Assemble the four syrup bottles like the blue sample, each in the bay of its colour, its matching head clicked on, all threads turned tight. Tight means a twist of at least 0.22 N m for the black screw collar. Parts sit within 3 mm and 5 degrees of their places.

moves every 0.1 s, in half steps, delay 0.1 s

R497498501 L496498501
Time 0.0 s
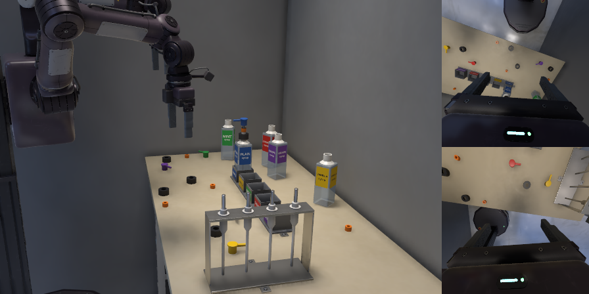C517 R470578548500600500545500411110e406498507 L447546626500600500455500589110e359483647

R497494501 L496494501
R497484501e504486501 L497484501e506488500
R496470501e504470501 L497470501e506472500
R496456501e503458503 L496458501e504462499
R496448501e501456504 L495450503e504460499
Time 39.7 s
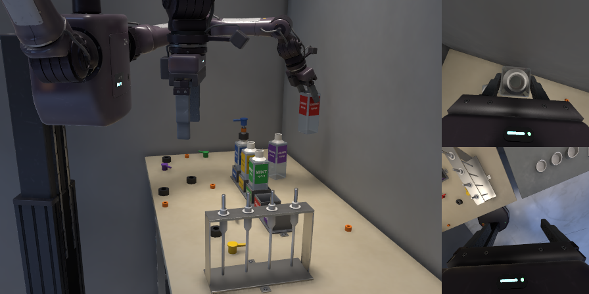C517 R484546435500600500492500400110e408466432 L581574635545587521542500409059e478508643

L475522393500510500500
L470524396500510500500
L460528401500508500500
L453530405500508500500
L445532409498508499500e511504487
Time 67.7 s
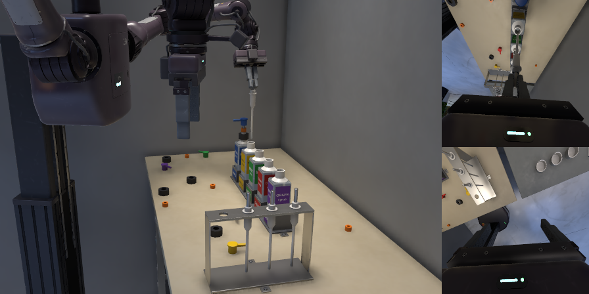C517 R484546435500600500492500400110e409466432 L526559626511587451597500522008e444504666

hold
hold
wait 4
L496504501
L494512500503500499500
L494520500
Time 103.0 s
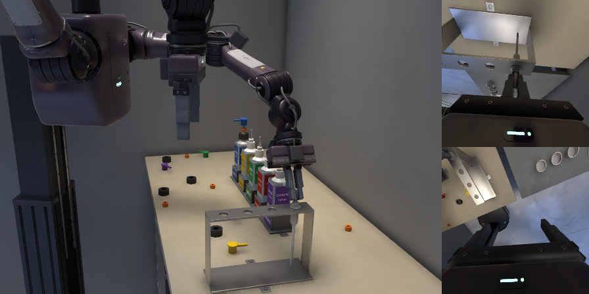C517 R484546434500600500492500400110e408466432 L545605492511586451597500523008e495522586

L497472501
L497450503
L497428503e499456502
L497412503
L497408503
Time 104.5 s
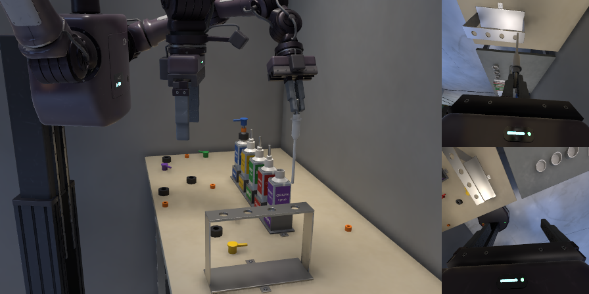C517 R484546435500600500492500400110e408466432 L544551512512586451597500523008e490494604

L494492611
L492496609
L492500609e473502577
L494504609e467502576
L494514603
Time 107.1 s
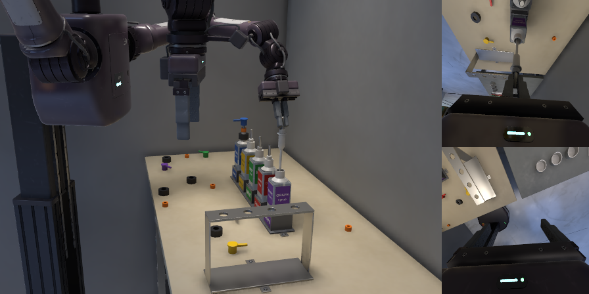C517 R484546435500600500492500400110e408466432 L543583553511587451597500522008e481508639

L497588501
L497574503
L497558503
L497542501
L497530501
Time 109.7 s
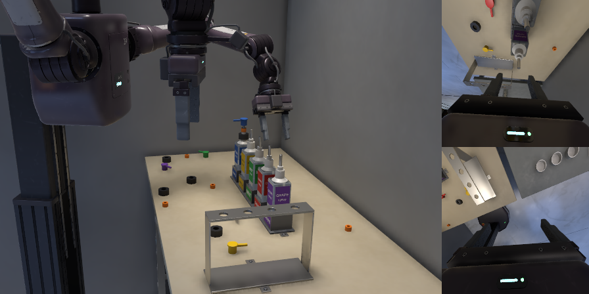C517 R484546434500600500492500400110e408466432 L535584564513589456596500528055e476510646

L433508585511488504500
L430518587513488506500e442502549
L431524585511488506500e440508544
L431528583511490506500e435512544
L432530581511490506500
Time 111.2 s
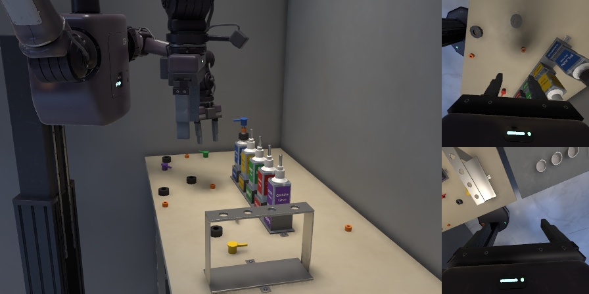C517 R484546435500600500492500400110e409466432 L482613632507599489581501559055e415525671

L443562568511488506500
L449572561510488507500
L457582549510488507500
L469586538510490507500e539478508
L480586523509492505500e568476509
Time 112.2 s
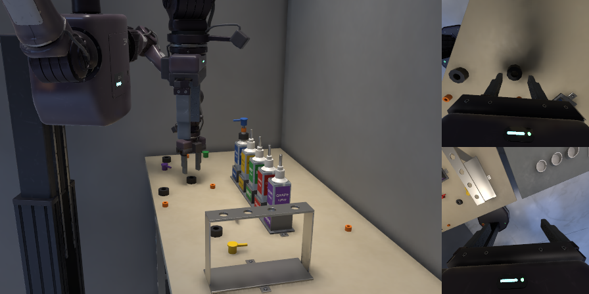C517 R484546435500600500492500400110e409466432 L470645647500600500573500569055e422523672

hold
hold
hold
L499498497
L499498496
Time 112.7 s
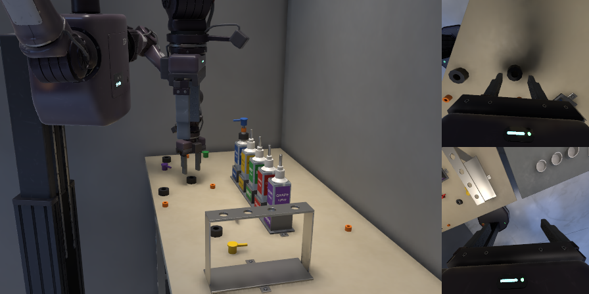C517 R485546435500600500492500400110e409466432 L470645646500600500573500568055e422523672

hold
hold
hold
L499506497
L499514497
L499522497
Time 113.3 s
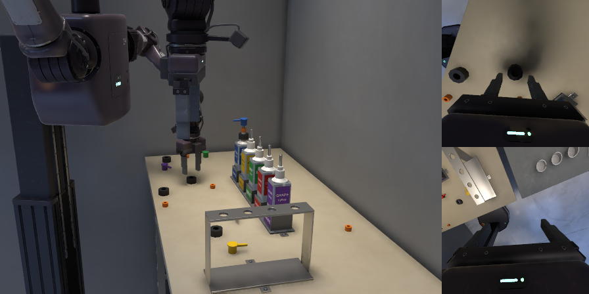C517 R484546435500600500492500400110e409466432 L470646646500600500573500568055e424523672

L498526499
L498526499
L498526499
L498522499
L498516499
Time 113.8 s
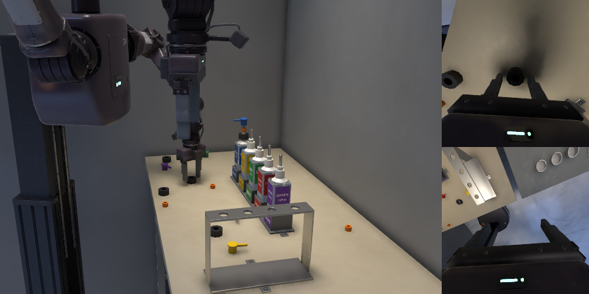C517 R484546435500600500492500400110e409466432 L470654646500600500573500568055e431525671

hold
hold
hold
hold
L498500499500500500476
hold
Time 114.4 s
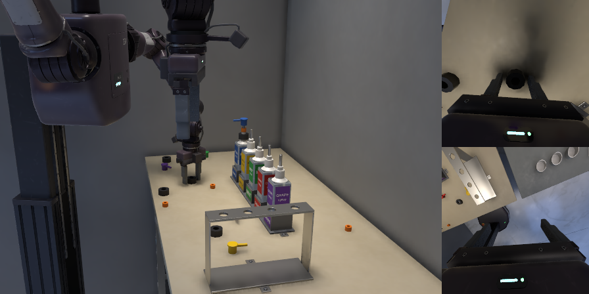C517 R484546435500600500492500400110e409466432 L470655646500600500573500568055e432525671

hold
L498498499
hold
hold
L498496499
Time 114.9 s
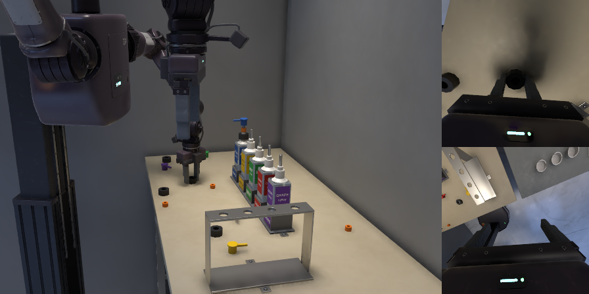C517 R484546435500600500492500400110e409466432 L470655646500600500573500568038e432525671

L498484499
L499468497
L499442489500500500490
L503420478
L512414462
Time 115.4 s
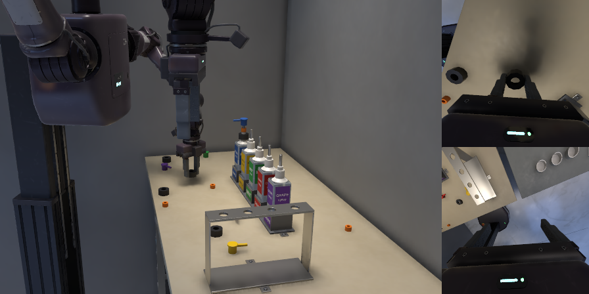C517 R484546435500600500492500400110e409466432 L471643643500600500573500568038e423523672

L520416450
L532422445
L541426446
L550428449
L557430453
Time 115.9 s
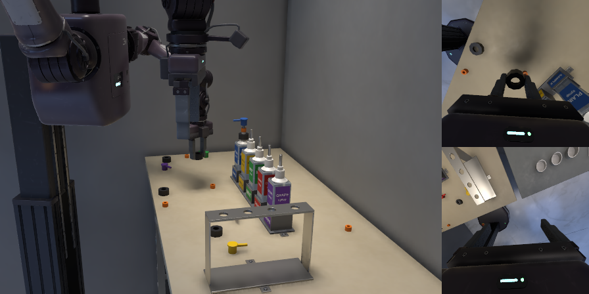C517 R485546435500600500492500400110e409466432 L482619628500600500573500568038e427522671

L562430459
L564432466
L569434474
L573436481
L573440490e560472477
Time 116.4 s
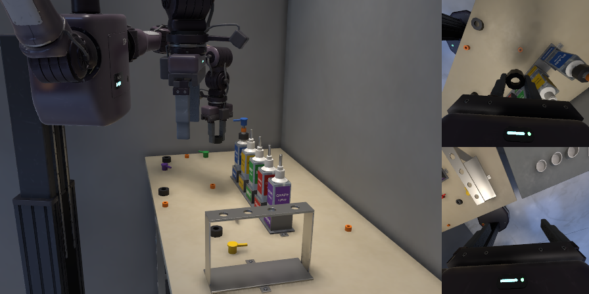C517 R484546435500600500492500400110e409466432 L499603621499600500573501569038e445520668

L572442498e556454476
L575446509501500498500e553450471
L579452517e550454470
L573468528e540462473
L562488537e533468475
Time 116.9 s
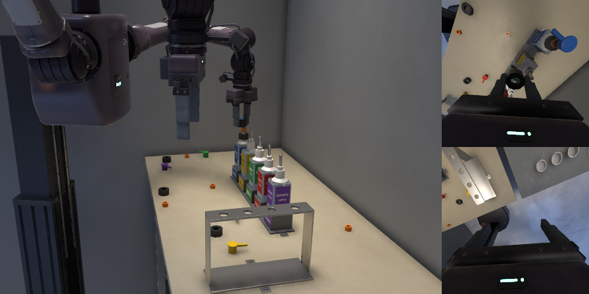C517 R484546435500600500492500400110e409466432 L520590624500600500573501569038e458508660

L539506529e523478482
L515516518e514488488
L502514507
hold
hold
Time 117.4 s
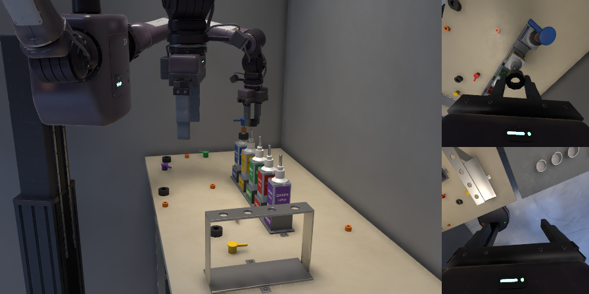C517 R484546435500600500492500400110e408466432 L526592628500600500573500568038e461505658

hold
hold
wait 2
L496500501
hold
hold
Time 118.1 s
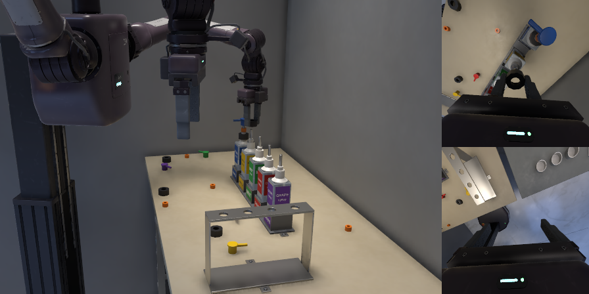C517 R484546435500600500492500400110e408466432 L526593628500600500573500568038e461505658

hold
L496508499
L496518499
L496522499
L498524499
L498528499
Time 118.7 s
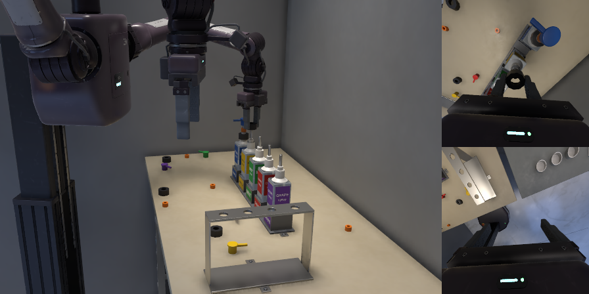C517 R484546435500600500492500400110e408466432 L526597628500600500573500568038e462507658

L498530499
L498530499
L498526499
L496520501
L498514499
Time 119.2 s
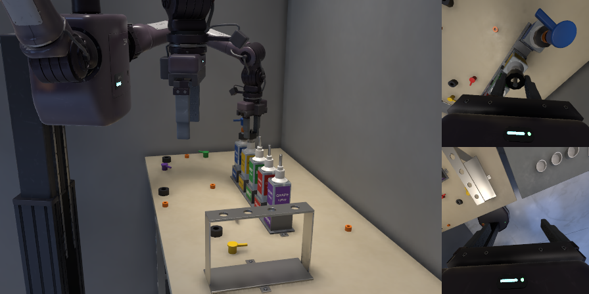C517 R484546435500600500492500400110e408466432 L526605628500600500573500568038e463510658

hold
hold
L497498501
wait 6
L499500497
L499502497
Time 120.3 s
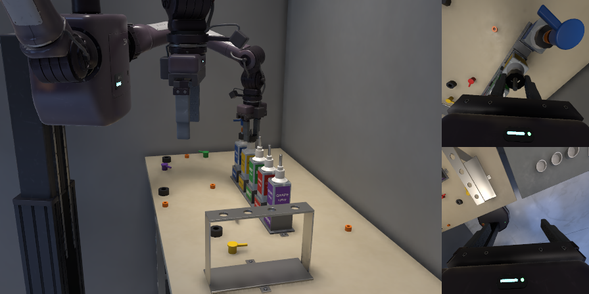C517 R484546435500600500492500400110e408466432 L526606628500600500573500568038e463510657

L498502499
L498502499
L498502499
L498502499500492500500
L497502501500458500500
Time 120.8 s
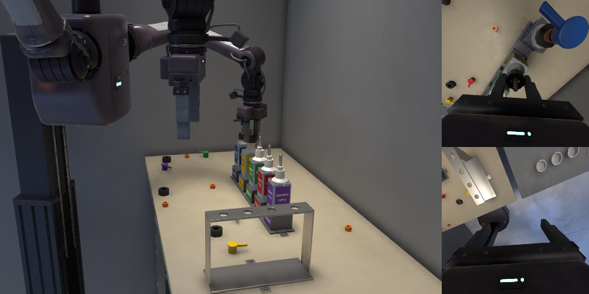C517 R484546435500600500492500400110e408466432 L526607628500600500572500569038e464510657

L497502501500422500500e505506497
L497502501500404500500
L499502502500402500500
L497502501500402500500e499508502
L497502501501402498500
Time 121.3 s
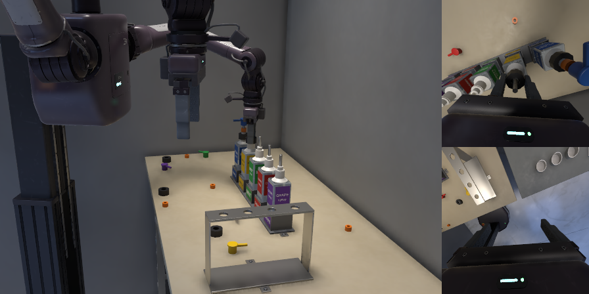C517 R484546435500600500492500400110e408466432 L526608628500600500503500600038e463513658

L497502501501402498500
L496502501498416499500
L497500501500488500500e506496496
L498500499500566500500
L499500497500602500500
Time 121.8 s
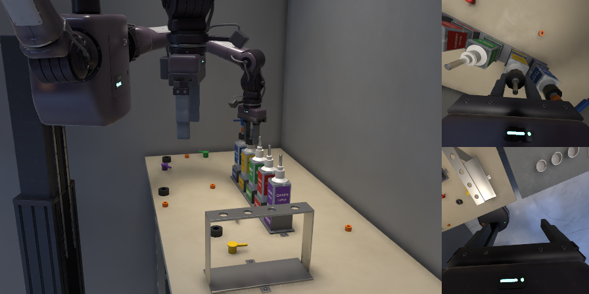C517 R484546435500600500492500400110e408467432 L526609628500600500457500590038e463514658

L499502497502606501500
L498502499500606500500e509484492
L496502499500608500500
L496502499500608500500
L496502499500608500500
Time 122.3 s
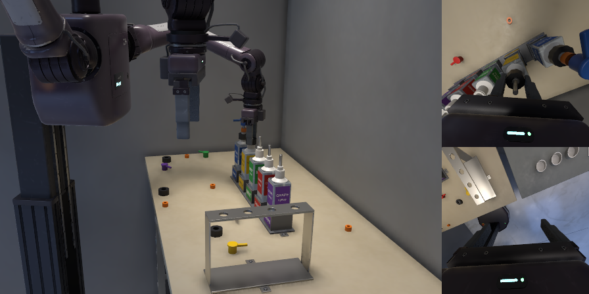C517 R484546435500600500492500400110e409466432 L526609628500600500554500584038e464511657

L496502499500608500500
L496502499500608500500
L496502499500608500500
L494502498498608499500e499508502
L494502498498608499500
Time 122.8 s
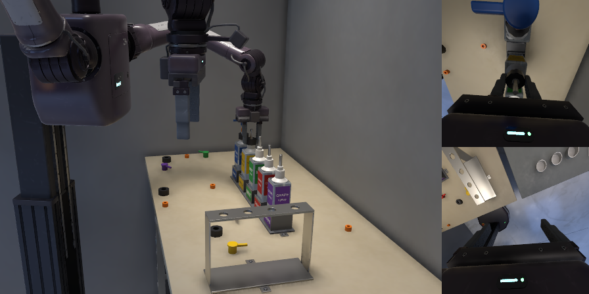C517 R484546435500600500492500400110e409466432 L526610628500600500600500498038e464510657

L496502501500608500500
L496502501500608500500e505506497
L496502501500606500500
L496502501500606500500
L496502501500608500500
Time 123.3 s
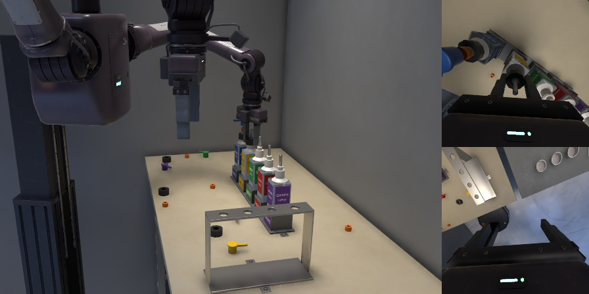C517 R484546435500600500492500400110e409466432 L525610628500600500551500414038e464510657

L496502501500608500500e503504499
L496502501499608502500
L497502501499608502500
L497502501500608500500e503502499
L497502501500608500500
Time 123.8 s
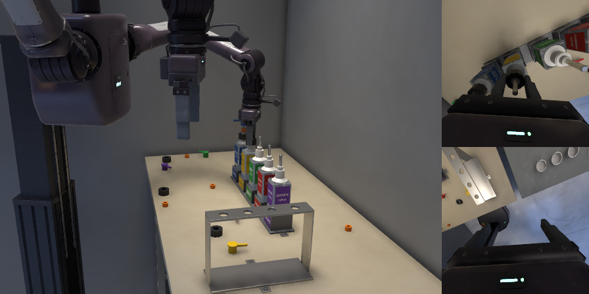C517 R484546435500600500492500400110e409466432 L526610628500600501444501417038e464510657

L497502501500608500500e503502499
L497502501500608500500
L497502501499606502500
L497502501499606502500
L497502501500600500500
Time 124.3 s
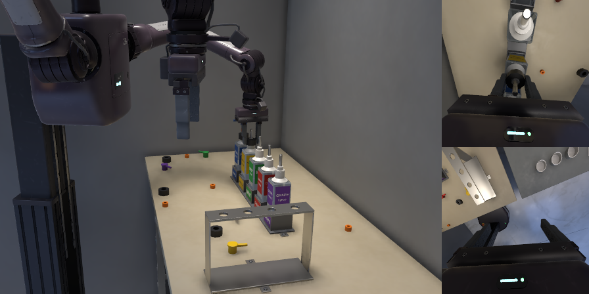C517 R484546435500600500492500400110e409466432 L526610628500600500400500504038e464509657

L497502501500564500500
hold
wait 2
L497500501500500500510
hold
hold
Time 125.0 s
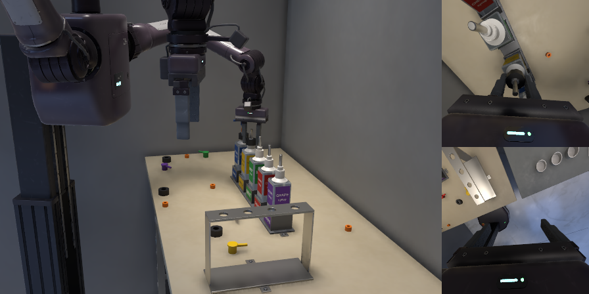C517 R484546435500600500492500400110e409466432 L526610628501600500405500532038e464509656

hold
L497500501500498500500
hold
L498498499500476500500
L498498499500434500500
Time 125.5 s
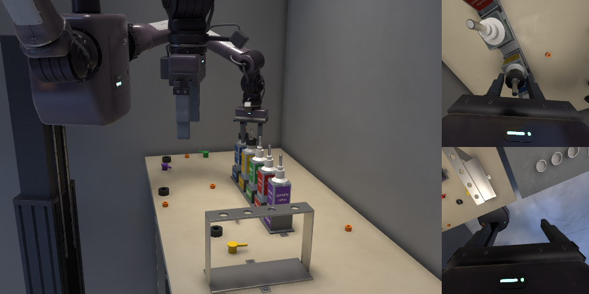C517 R484546435500600500492500400110e408466432 L526610629500600500403500525048e464509656

L496498499500404500500
L496498499500394500500
L498498499500394500500e505508497
L498500499500394500500
L498498499500394500500
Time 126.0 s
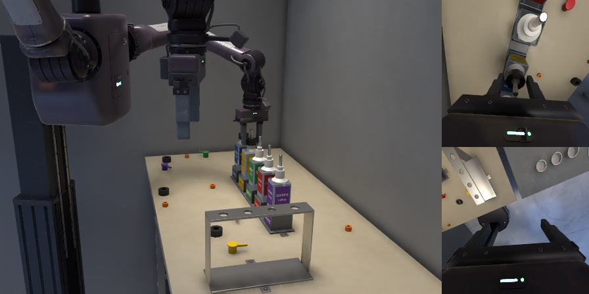C517 R484546435500600500492500400110e408466432 L526610629500600500418500442048e464512657

L496498499500394500500
L498498499500394500500
L497500501500394500500e503506499
L497500501500394500500
L498498499501394498500
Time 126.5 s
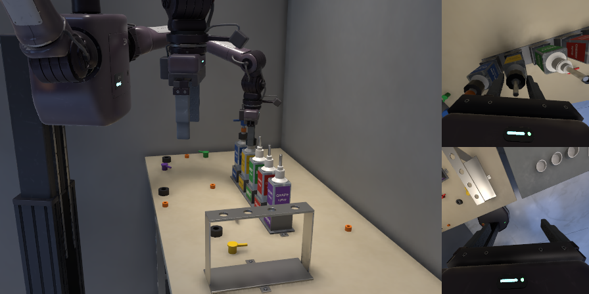C517 R484546435500600500492500400110e408467432 L526610628499600500515500401048e463515658

L496498499502394501500
L496498499500394500500
L499498497500394500500e506504496
L498498499500394500500
L498498499500394500500
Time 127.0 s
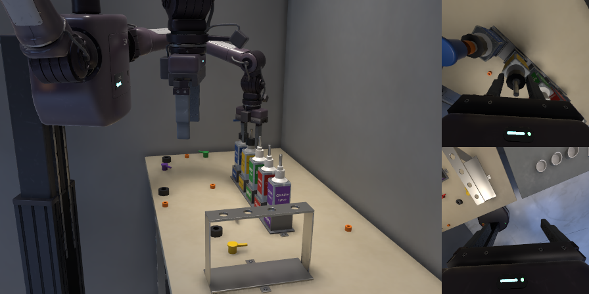C517 R484546435500600500492500400110e408467432 L526610628500600500592500460048e463517659

L496498501500394500500
L498498499500394500500
L498500499500394500500e504502495
L498498499500394500500
Re504498499 L498498499500394500500e506494496
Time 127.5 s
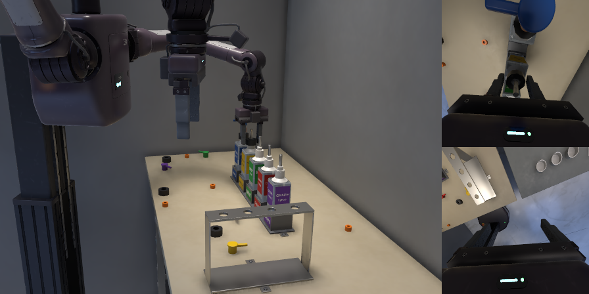C517 R484546435500600500492500400110e408467432 L526610628500600500582500557048e462519659

L498498499500394500500
L498498499500394500500
L496500501500418500500
L497498501500462500500
L498498499500490500500
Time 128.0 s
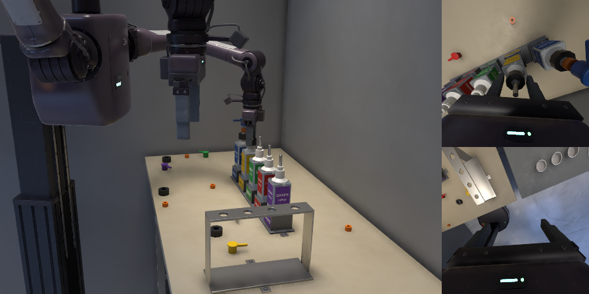C517 R484546435500600500492500400110e408466432 L526610628500600500519500598048e462520659

hold
hold
L498498499500502500483
hold
hold
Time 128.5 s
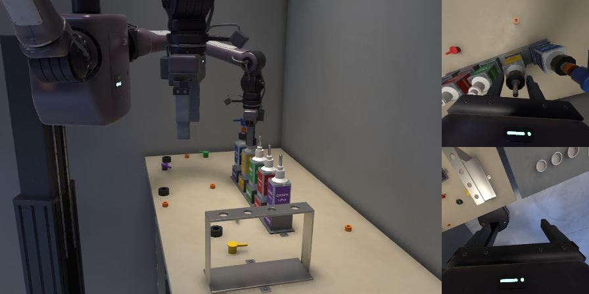C517 R484546435500600500492500400110e408466432 L526610628500600500519500598048e462520659

hold
hold
hold
L498498499500524500500
L498498499500566500490e505490497
L498498499500596500500
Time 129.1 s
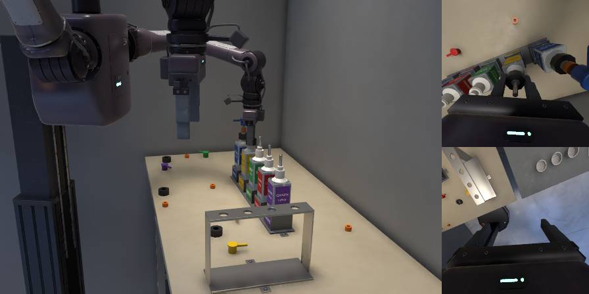C517 R484546435500600500492500400110e408467432 L526610628500600500541500591038e462519659

L498500499500606500500
L498500499500606500500e508490494
L498500499500606500500
L496500499498606499500
L496500499498608499500
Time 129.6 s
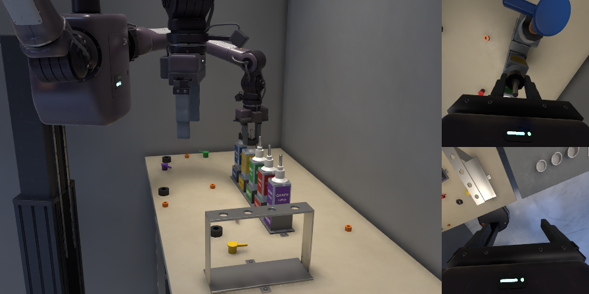C517 R484546435500600500492500400110e409466432 L526610628500600500597500524037e463517658

L496500499500608500500e506488496
L496500499500606500500
L496500499500606500500
L496500499500608500500
L498500499500606500500e509486492
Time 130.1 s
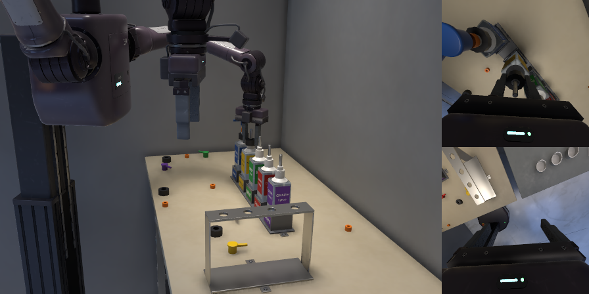C517 R484546435500600500492500400110e408466432 L526610628500600500572500430037e463515658

L498500499499606502500
L498500499499608502500
L496500499500608500500
L496500501500606500500
L497500501498606499500e506486494
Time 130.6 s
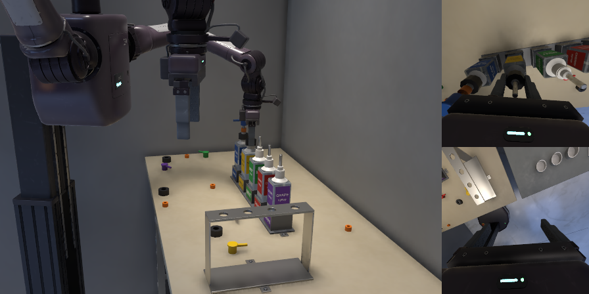C517 R485546435500600500492500400110e408466432 L526610628500600501478501402037e464512657

L497502501499606502500e506492496
L496502499500606500500
L496502499500606500500
L497502501499606502500e502510501
L497502501499606502500
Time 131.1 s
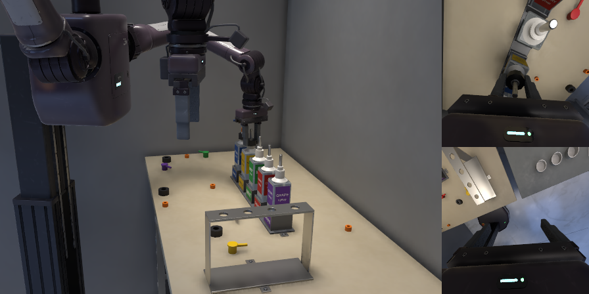C517 R484546435500600500492500400110e409466432 L526610628500600501403501476037e464511657

L497502501499606502500
L496502501500584500500
L496500501500540500500
hold
L497500501
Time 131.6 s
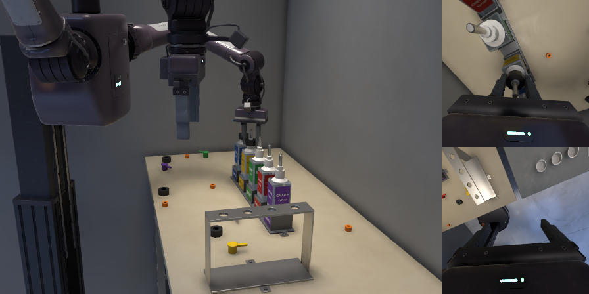C517 R484546435500600500492500400110e409466432 L526611628501600500406500533037e464511657

hold
L497500501499500502510
hold
L497500501500500500500
hold
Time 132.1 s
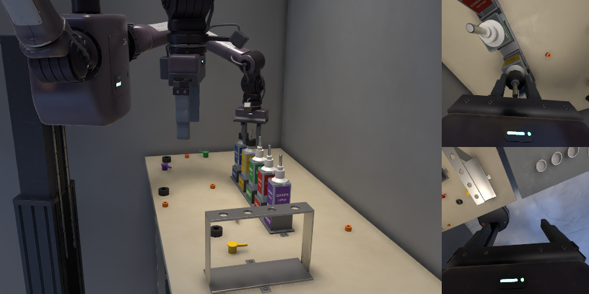C517 R484546435500600500492500400110e408466432 L526611628500600500406500533037e464511657

hold
hold
hold
hold
L496498499500476500500
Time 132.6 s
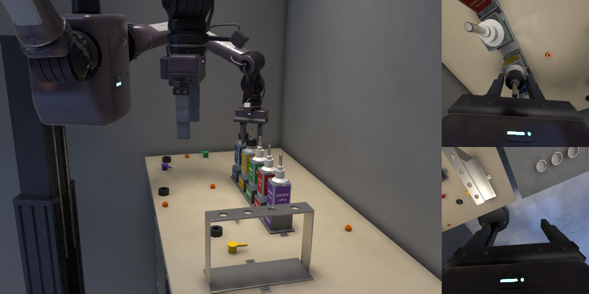C517 R485546435500600500492500400110e408466432 L526611628500600500406500533047e464511657

L496498499500432500500
L498498499500404500500e505506497
L498498499500396500500
L498498499500394500500
L497500501500394500500
